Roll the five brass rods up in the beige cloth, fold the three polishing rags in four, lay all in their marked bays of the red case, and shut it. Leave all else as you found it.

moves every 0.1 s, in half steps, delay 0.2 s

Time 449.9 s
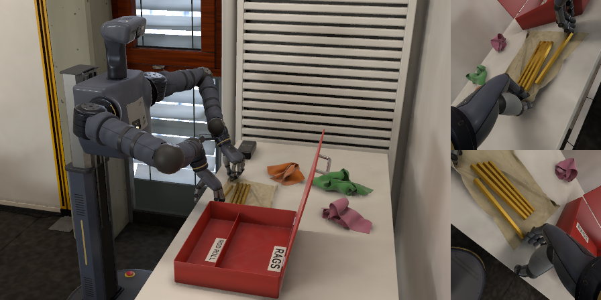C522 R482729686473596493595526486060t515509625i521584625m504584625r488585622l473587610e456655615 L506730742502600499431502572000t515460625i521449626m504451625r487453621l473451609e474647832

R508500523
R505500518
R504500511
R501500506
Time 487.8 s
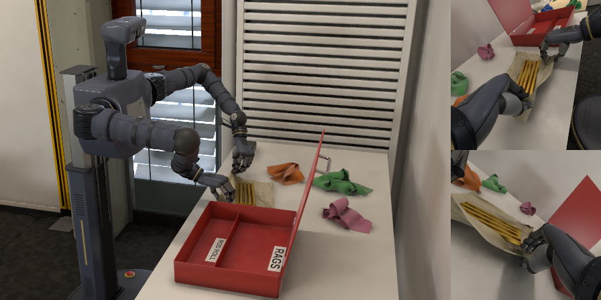C522 R501730692541591490588458477017t515527624i521560626m504560626r488563622l472568609e467650638 L510722742472594481449502586000t515459625i521448626m504450626r487453621l473451609e473643833

Rt500505500i500493499m500494499r500495500l500494500
Rt500505500i500493499m500494499r500495500l500494500
R500500500t499505500i500494499m500494500r500495500l500494500
Rt499505500r500495500l500494500
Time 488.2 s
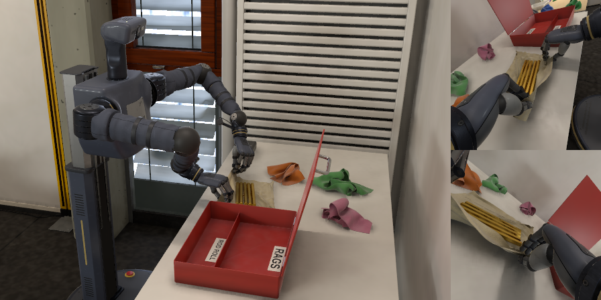C522 R501730692541591490588458476004t516533624i521553626m504552626r488557622l472561609e467650638 L510722742472594481449502586000t515459625i521448626m504450626r487453621l473451609e473643833

Rt500506500r500495500l501494500
Rt500507499r500495500l501494500
hold
Rt501508498i500496499m501498499
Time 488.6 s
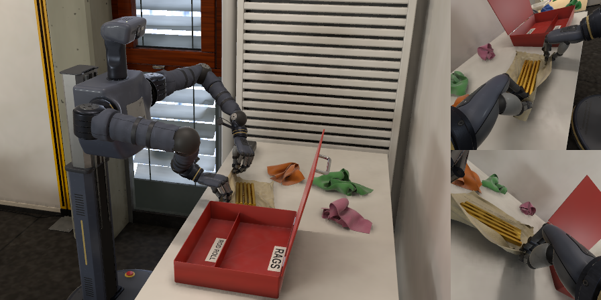C522 R501730692541591490588458476000t514536625i521548625m504547626r487551622l472553610e467650638 L510722742472594481449502586000t515459625i521448626m504450626r487453621l473451609e473643833

Rt501513496i499494498m501497498
Rt502514495i499493497
hold
hold
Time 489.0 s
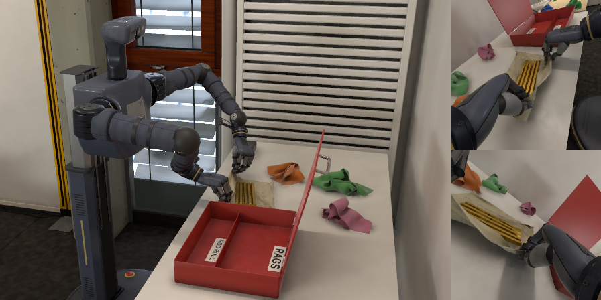C522 R501730692541591490588458476000t515537625i521549625m504547626r487547622l473549610e467650638 L510722742472594481449502586000t515459625i521448626m504450626r487453621l473451609e473643833

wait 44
R496496500 L500500500500498500500
R493490500500502504500t502517494i499493497m500497498e497502490 L500498500502496499500t501485494i499510496
R491486500501502506500e495504482 L502496499502494499500t502484494m501504498
R488482500502502508500e494502481 L503496498502492499500
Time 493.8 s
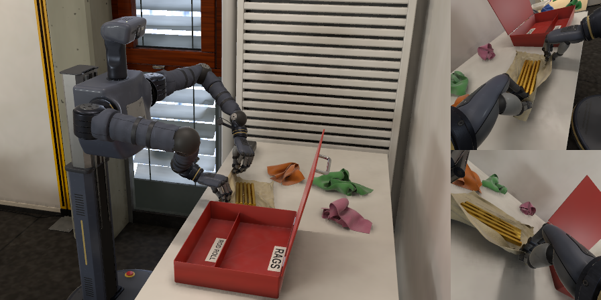C522 R500729692541591490588458477000t514536625i521548625m504546625r487547622l473549610e467650638 L510722742472594481448502586000t515459625i521448626m504450626r487453621l473451609e473643833

R490480499502502508500e496494484 L503496498501492497500
R493482500502502508500e497492486 L504494500501492497500
R495482499502502508500e498486488 L504494500502492499500
R496482498502502508500 L504494500503492498500
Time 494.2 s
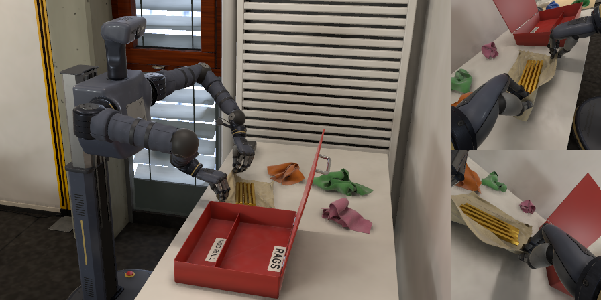C522 R498726692535593491590464474000t514537625i520548625m504545625r487547622l473549610e466649634 L510721742474594480444502583000t515459625i522448626m505450626r487453621l473451609e473643833

R500482496503502510500 L504494500503490498500
R502482496506502510500 L506492499503488498500
R504482495507502512500 L506490499505486497500
R506482494509500511500 L506488499506486494500
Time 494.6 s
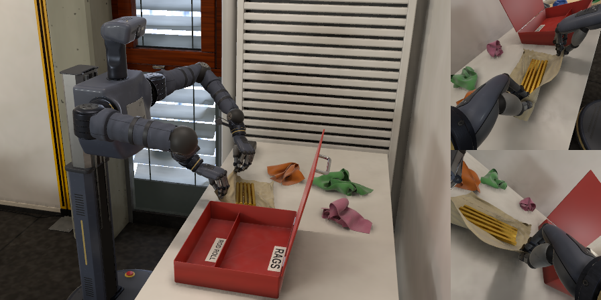C522 R497722692529595492591470472000t514537625i520548625m504545625r488547622l473549610e465646631 L512720742476595480438501579000t515459625i522448626m505450626r487453621l473451609e472642834

R509482492509500511500 L508486498506486494500
R512482493509500511500 L510484497505486497500
R515482494507500512500 L510482497505486497500
R516484491507500512500 L511484499504486495500
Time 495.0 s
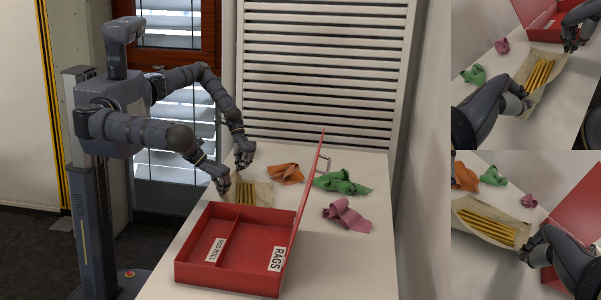C522 R498718691520598498593480470000t514537625i520548625m504545625r488547622l473549610e463642626 L513718742482597482430500572000t515459625i522448626m505450626r487453621l473451609e472642834

R513486495508500509500 L511486499504488495500
R510490494506500506500 L506488499503490498500
R505494497502500503500 L502492499
R502496499
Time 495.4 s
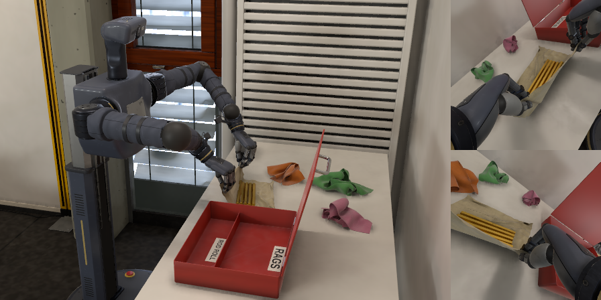C522 R501715690512599503595490469000t514537625i520548625m504545625r488547622l473549610e461639622 L516714741486598484423500564000t515459625i522448626m505450626r487453621l473451609e472641834

L501498502
hold
hold
hold
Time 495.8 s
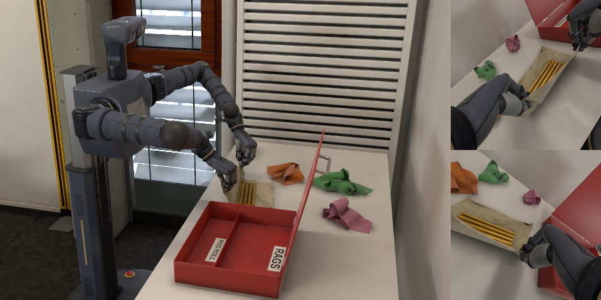C522 R502714689510599504595492469000t514537625i520548625m504545625r488547622l473549610e461638621 L516714741487598484422499562000t515459625i522448626m505450626r487453621l473451609e472641834

R497500499
hold
R497500499
hold
hold
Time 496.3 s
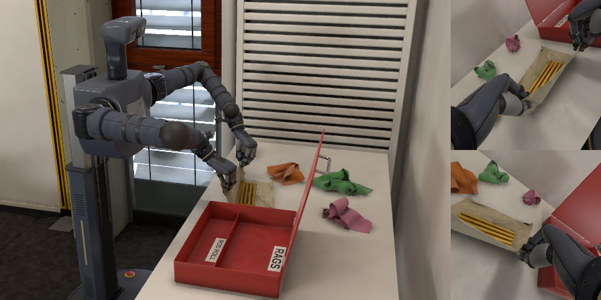C522 R502714689510599504595491469000t514537625i520548625m504545625r488547622l473549610e461638621 L517714741487598484422500562000t515459625i522448626m505450626r487453621l473451609e472641834

R503496498501500502500 L500498500
R508494498502498503500 L502496499503498501500
R514490497501498506500 L506494499
R518488495502498508500 L508494498503496501500
R520488495502496508500 L510494497503496501500
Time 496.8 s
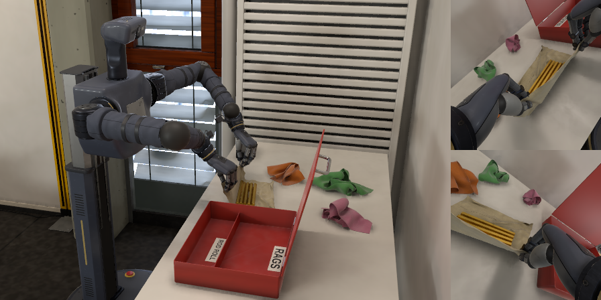C522 R503714689509599505595493470000t514537625i520548625m504545625r488547622l473549610e460638620 L517713741486598485422499562000t515459625i522448626m505450626r487453621l473451609e473641833

R519488496502494508500 L511494499505496501500
R520490495502496508500 L511494499505496501500
R519492494504496507500 L511496499503496501500
R520496495503496505500 L511498499504496502500
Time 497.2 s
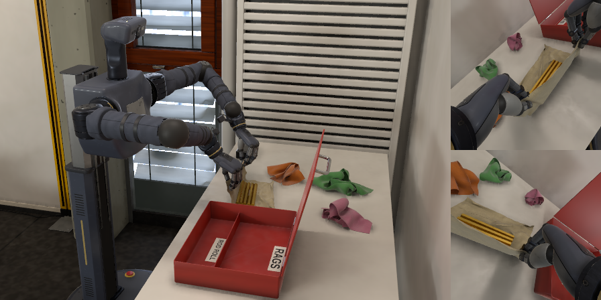C522 R507712688503600507596499472000t514537625i520548625m504545625r488547622l473549610e459636619 L519712741486598487420496560000t515459625i522448626m505450626r487453621l473451609e475640832

R520496495503498505500 L511498496504496502500
R520498495503498505500 L512498498504496502500
R522500494503496505500 L513498499504496502500
R520500495502496508500 L514498497504496502500
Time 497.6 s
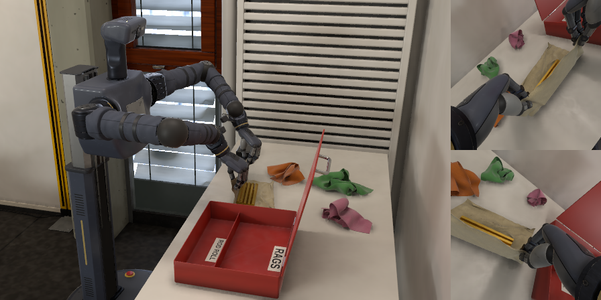C522 R511711687497600509597505475000t514537625i520548625m504545625r488547622l473549610e459635618 L521712740485598489418494557000t515459625i522448626m505450626r487453621l473451609e477640830

R520500495502498508500 L516498496504496502500
R523500496503498505500 L517498497504496502500
R521500497503498505500 L515500498504498502500
R517500497502498503500 L513500499504498502500
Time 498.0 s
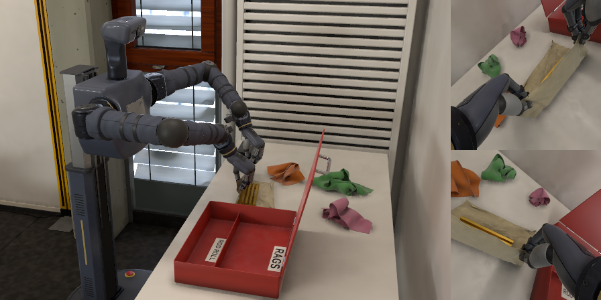C522 R516711686492599511597511477000t514537625i520548625m504546625r487547622l473549610e459635618 L525712739483598491417490554000t515459625i522448626m505450626r487453621l473451609e480639828

R512500498502498503500 L508498498501498502500
L504498500
hold
hold
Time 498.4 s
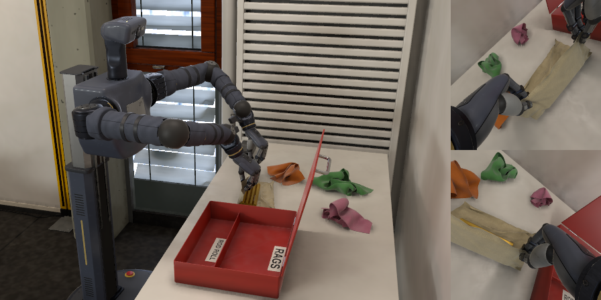C522 R520711686488599512597514479000t514537625i520548625m504546625r488547622l473549610e460636619 L527712739481598493416488553000t515459625i522448626m505450626r487453621l473451609e483639825

hold
hold
hold
hold
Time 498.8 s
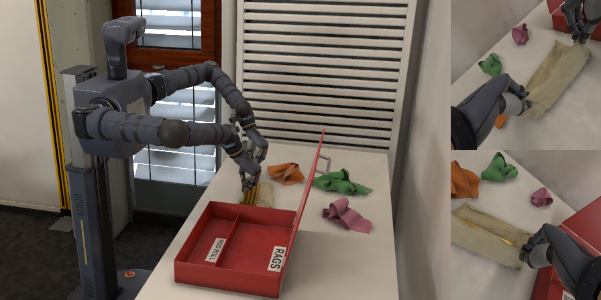C522 R520711686488598512597515479000t514537625i520548625m504546625r487547622l473549610e460636619 L527712739481598493416488553000t515458625i522448626m505450626r487453621l473451609e483639825

hold
hold
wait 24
R493500500498500497500 L494498501499500498500
R485500502498502492500 L488498502498502497500
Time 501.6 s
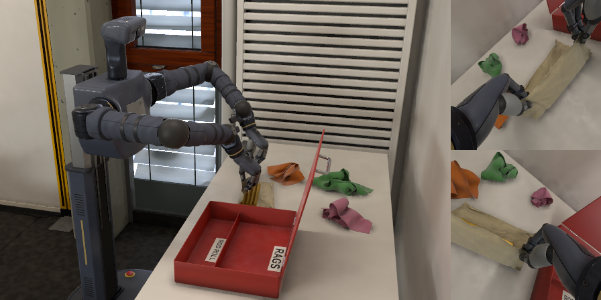C522 R520711686488599512597515479000t514537625i520548625m504546625r487547622l473549610e460636619 L527712739481598493416488553000t515458625i522448626m505450626r487453621l473451609e482639825

R477498504497504490500 L480498505495504496500
R472496504496504489500 L475498505493506495500
R470496503495504487500 L475498505493506495500
R472496504495506487500 L477496504494506494500
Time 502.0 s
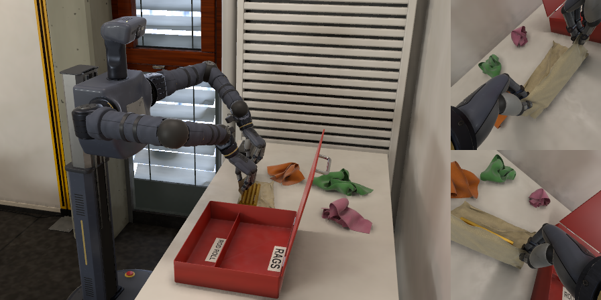C522 R516711686494599510597508477000t514537625i520548625m504546625r488547622l473549610e459636618 L524712739484598491417491555000t515458625i522448626m505450626r487453621l473451609e480639828

R479496503495506487500 L481494504494506494500
R481496504496504489500 L484494504493506495500
R485494502497502490500 L486494503494504497500
R488492502499502494500 L490492503498502497500
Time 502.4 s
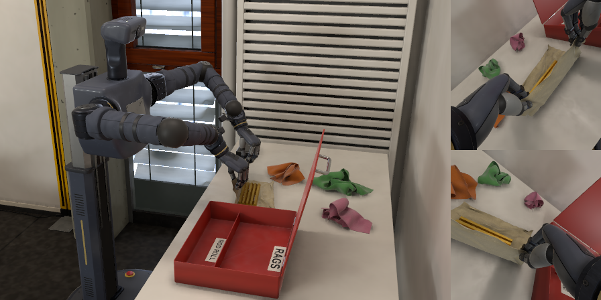C522 R511710687505600507596497473000t514537625i520548625m504546625r487547622l473549610e459635618 L520711740488598486419498559000t515458625i522448626m505450626r487453621l473451609e475641832

R489490501498502497500 L491490500498500497500
R491490500498500497500 L492488502
R491488500499500494500 L492486502499500498500
R491486500499500494500 L492484502498500497500
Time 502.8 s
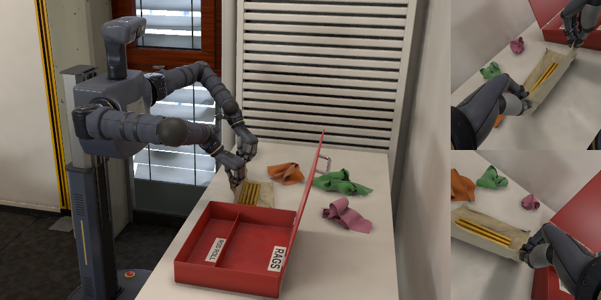C522 R509708687509599505596492472000t514537625i520548625m504546625r488547622l473549610e459634619 L518709741490598484420502559000t515458625i522448626m505450626r487453621l473451609e472641834

R494484501498500497500 L494484501
R496482500498500497500 L495484503499498498500
R496486500500500496500 L497484502499500498500
R497490499 L498488501
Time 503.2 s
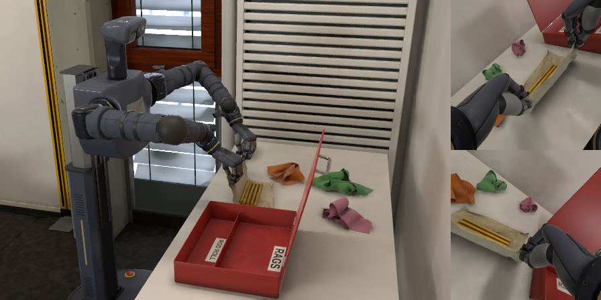C522 R508705688513599504595489472000t514537625i520548625m504546625r488547622l473549610e459633619 L517706741492598483419504559000t515458625i522448626m505450626r487453621l473451609e470641835

R500494500499500498500
R500496500
L498498501
hold
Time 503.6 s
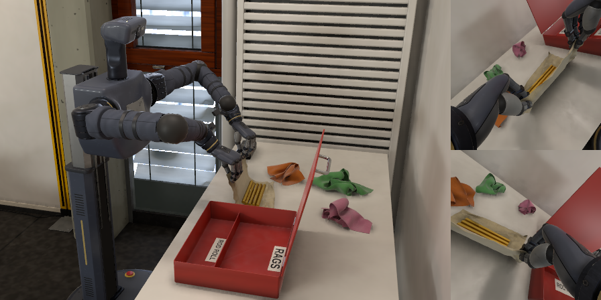C522 R507704688515599503595486472000t514537625i520548625m504546625r488547622l473549610e459632619 L516705741492598482420504559000t515458625i522448626m505450626r487453621l473451609e469641836

hold
hold
hold
hold
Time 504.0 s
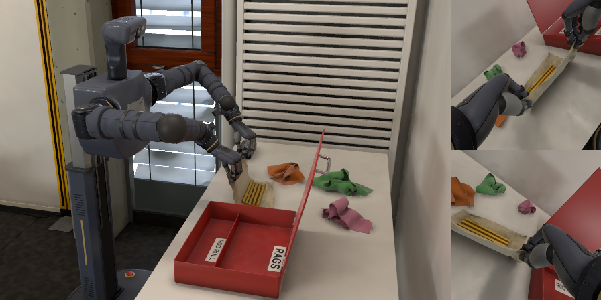C522 R507704688515599503595486472000t514537625i520548625m504546625r488547622l473549610e459632619 L516704741492598482420504559000t515458625i522448626m505450626r487453621l473451609e468641836

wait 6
R489504501499500498500 L492502502497498499500
R478508506500500496500 L484508504495498496500
R467514510499500494500 L475516509494496494500
R460518511498500492500 L468520512494496494500
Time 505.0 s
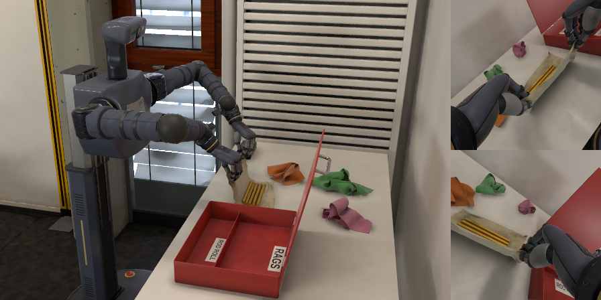C522 R507704688516599503595486472000t514537625i520548625m504546625r488547622l473549610e459632619 L516705741493598482419505559000t515458625i522448626m505450626r487453621l473451609e468641836

R460520511498502492500 L468522512494496494500
R462522510498502492500 L469522511493496492500
R464526509498500492500 L471524510493496492500
R467526510498500492500 L473526509493496492500
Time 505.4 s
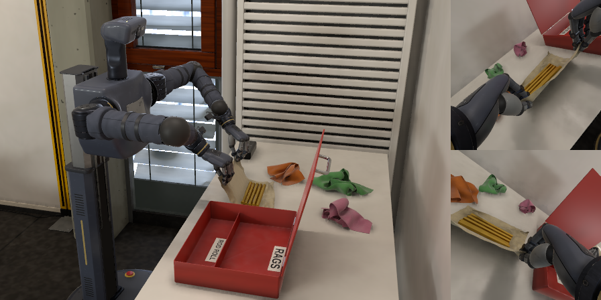C522 R499708690521598502594481472000t514537625i520548625m504545625r488547622l473549610e461636621 L510709743498597477418511556000t515458625i522448626m505450626r487453621l473451609e462643840

R471528510497500490500 L474528508492492491500
R471532510497500490500 L475530509491488489500
R474536508496500489500 L477532508490488487500
R476538507496500489500 L479534507489486485500
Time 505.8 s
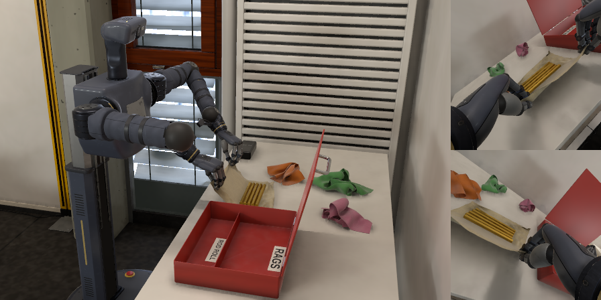C522 R492714692528596500592474472000t514537625i520548625m504545625r488547622l473549610e463642626 L505715745505596472417520551000t515458625i522448626m505450626r487453621l473451609e458643842

R477536508498500488500e510532533 L479534507489486485500
R479534507498500488500e512520546 L481530506488486486500
R479528507496500489500e516504556 L481524506489488488500
R477520508497500490500e515498554 L479518507491490489500
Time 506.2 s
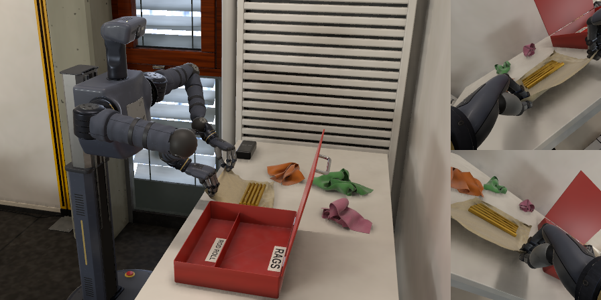C522 R488722694536593498589465473000t514537625i520548625m504545625r488547622l473549610e465649633 L501722746518592466414532540000t515458625i522448626m505450626r487453621l473451609e459645841

R476514507 L477514508
R476512507 L477510508
R474510508 L476508507500500500500
R475510509 L474510508e488506502
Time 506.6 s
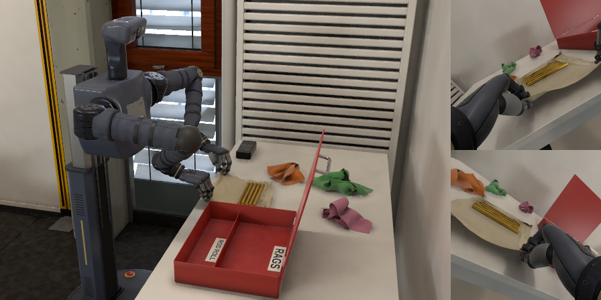C522 R483727695542590496587458473000t514537625i520548625m504545624r488547622l473549610e468651643 L497727748528588462414541532000t515458625i522448626m505450626r487453621l473451609e462648839

R475508509 L475508509
R475506509 L475506512
R474506508 L475504509
R476504507 L474504508
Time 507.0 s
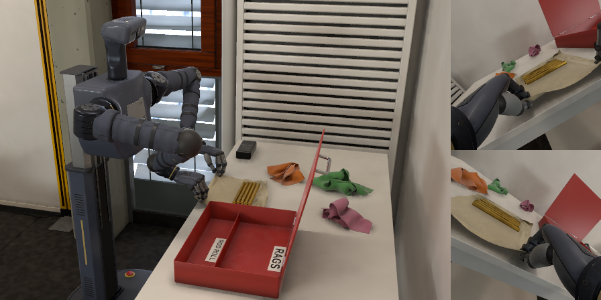C522 R478729697542591496587458473000t514537625i520548625m504545624r488547622l473549610e468655646 L492729749528588462414541532000t515458625i522448626m505450626r487453621l473451609e460649840

R479502507 L477502508
R485500506 L483502507
R492500502 L490500503
hold
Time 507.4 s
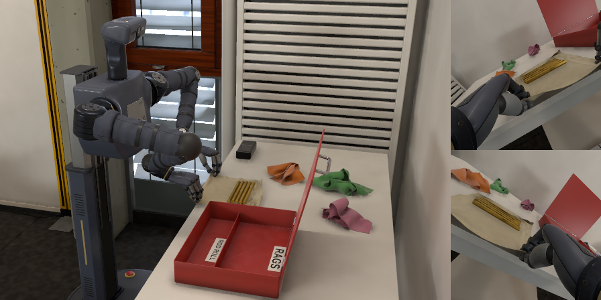C522 R473730699542591496587458473000t514537625i520548625m504545624r488547622l473549610e468658649 L487730751528588462414541532000t515458625i522447626m505450626r487453621l473451609e459649841

hold
hold
hold
hold
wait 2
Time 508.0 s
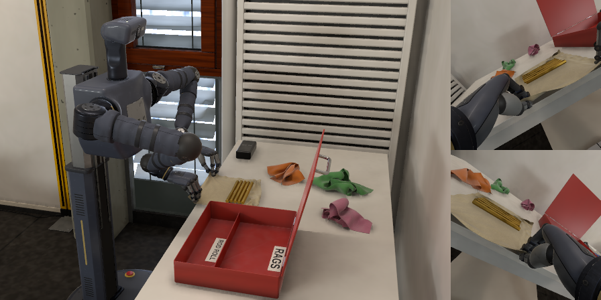C522 R472730699542591496587458473000t514537625i520548625m504545624r488547622l473549610e468659650 L486730752528588462414541532000t515458625i522448626m505450626r487453621l473451609e458648841

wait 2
Rt502516495i500493497m500498499l499500500 Lt501486495m500504498r500499501l499499500
Rt501501500i501508502m499513504r498513504l495512503 Lt500502500i500496501m499490502r499486504l495487503
Rt500473502i502536504m499540505r497536505l494533502 Lt499532503i500468503m499464504r497462505l494466502
Rt501453499i500550502m500557501r499552501l499546496 Lt500552499i500452499m500452501r498449501l500452495
Rt501454498i500550498r501545497l503540491 Lt500549497i499459498m500455497r501456497l502462492
Ri499531495r503526495l504521493 Li499474494r503475495l504480493
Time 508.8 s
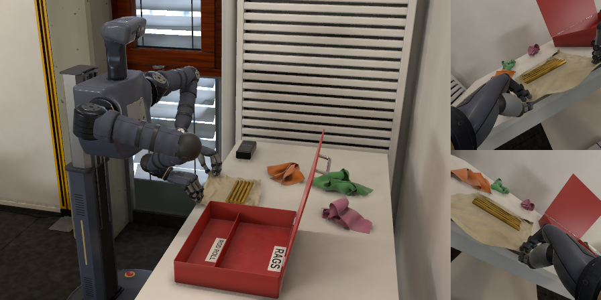C522 R472730699542591496587458473026t514526627i522564629m503569630r485569627l466570613e468659650 L485730752528588462414541532027t515472627i522431629m503429630r485429627l467429613e458648841

Ri500514496m501509497r502511496l504509496 Lr503489497l503492496
Rr501504498l501507496 Lt500504499l502493496
hold
Rm500501500
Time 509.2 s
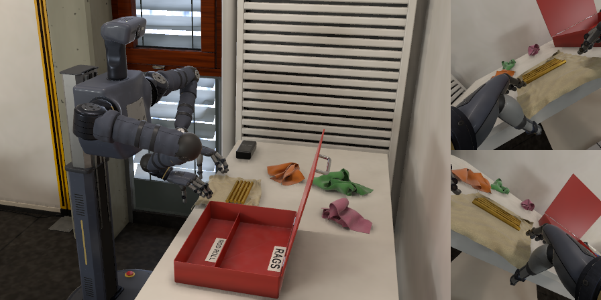C522 R472730699542591496587458473096t516489623i521604625m504605626r487605622l472600605e468659650 L485730752528588462414541532096t515511623i521399626m504394625r487394622l471400605e458648841

Ri500503499
hold
hold
hold
hold
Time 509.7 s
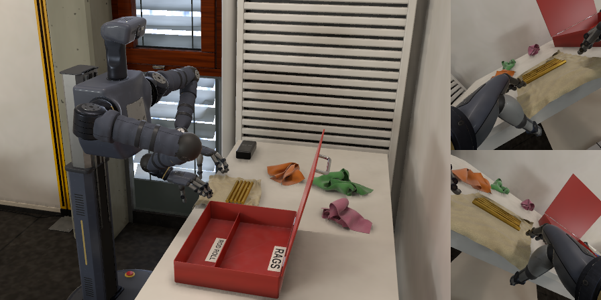C522 R472730699542591496587458473096t515488623i521604625m504606625r487607621l472602603e468659650 L485730752528588462414541532096t515512623i521399626m504394625r488394622l473398604e458648841

Rl500502499
hold
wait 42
R501494497500500504500 L503492501502504503500
R506486494501502511500e499486470 L504480500507510508500
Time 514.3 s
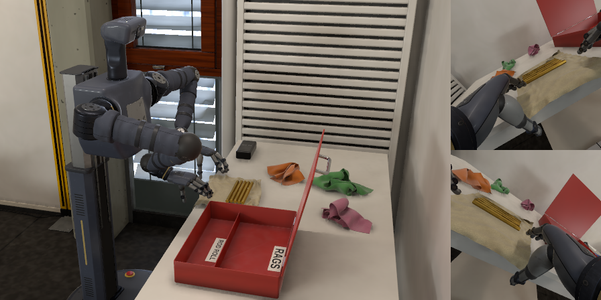C522 R472730699542591496587458473096t515488623i521605624m504606625r487607621l472604602e468659650 L485730752528588462414541532096t515512623i521399626m504394625r488394622l473398604e458648841

R511478491503502517500e492490449 L508470502510516510500
R512474489506502522500e487490436 L508464502512522514500
R512476489506504522500e490482439 L511466503513524515500
R513482490505502520500 L513474502512524514500
